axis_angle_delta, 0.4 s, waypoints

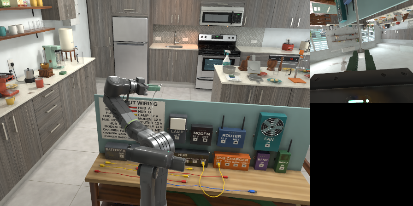R 419 48 592, 55 -82 -18, 83 56 0, 16. Base. Camera -668 -73 983, 91 11 -40, 13 -99 2

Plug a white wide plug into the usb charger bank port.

position: 0.1 -0.1 0.0; rotation: 0.05 -0.02 -1.00 0.3; gripper: 0.0
base: 0.0 0.0 0.0
